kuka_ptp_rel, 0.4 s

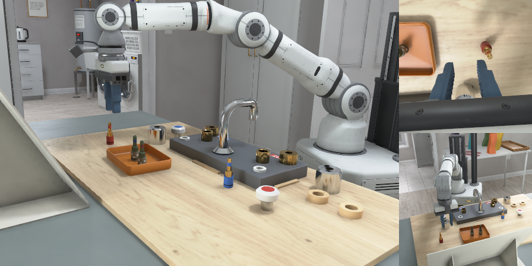R joints -5 55 38 0 88 -19, 775 59 924, -1 0 -100, 41 -91 -1, 30. Torso joints 359. Camera 765 1055 1117, -21 -94 -26, -98 21 3

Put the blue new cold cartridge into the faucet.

PTP_REL {A1 2.37, A2 2.99, A3 -2.57, A4 0.06, A5 -0.60, A6 -2.40}
